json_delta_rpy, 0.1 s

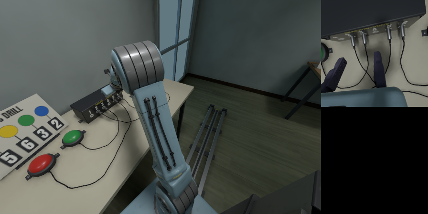R 623 -64 157, 58 17 -80, 28 -96 0, 59. Base. Camera 2 127 557, 56 -51 -65, -68 -73 0

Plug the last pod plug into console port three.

{"done": true}
